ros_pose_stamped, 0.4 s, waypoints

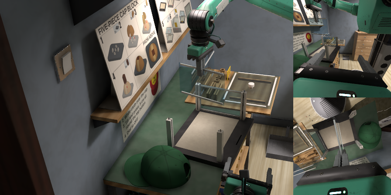R 520 -24 1134, 0 -1 -100, 31 95 -1, 3. L 300 330 1013, 0 -100 -5, -99 1 -16, 110. Base. Camera 250 1222 1810, 32 -79 -52, -94 -32 -9
right_pose: {position: {x: 0.5201, y: -0.0239, z: 1.1340}, orientation: {x: 0.159, y: 0.987, z: -0.003, w: 0.002}}
right_gripper: {position: 0.0026}
left_pose: {position: {x: 0.3004, y: 0.3302, z: 1.0130}, orientation: {x: 0.471, y: -0.551, z: 0.524, w: 0.447}}
left_gripper: {position: 0.1100}
base: {forward: 0.0000, left: 0.0000, turn_left: 0.000}

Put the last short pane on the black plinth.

right_pose: {position: {x: 0.5244, y: 0.0856, z: 1.0942}, orientation: {x: 0.085, y: 0.996, z: -0.001, w: 0.001}}
right_gripper: {position: 0.0000}
left_pose: {position: {x: 0.3003, y: 0.3299, z: 1.0134}, orientation: {x: 0.472, y: -0.551, z: 0.523, w: 0.447}}
